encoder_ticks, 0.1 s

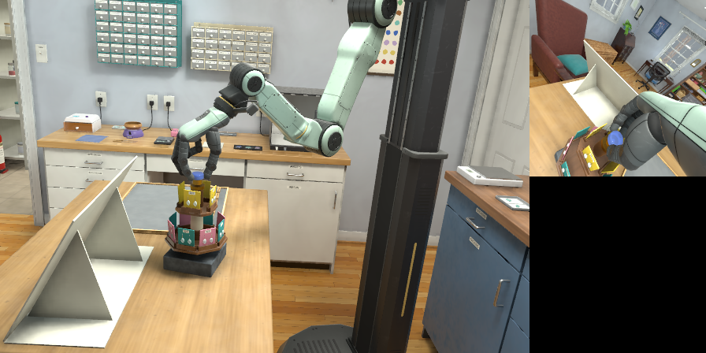R joints -29 17 111 -12 -92 18, 590 255 252, -1 1 -100, 99 12 0, 23, tips 19 34 148, 31 75 150, 7 76 150, -13 51 68. Torso joints 829. Base. Camera 639 1330 601, -19 -93 -31, -98 18 6
1718,2238,3308,1908,996,2251,23,19,34,148,31,75,150,7,76,150,-13,51,68,829,0,0,2048

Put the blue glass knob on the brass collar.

1660,2262,3270,1753,936,2463,8,20,45,145,30,69,148,7,69,148,-13,51,68,829,0,0,2048
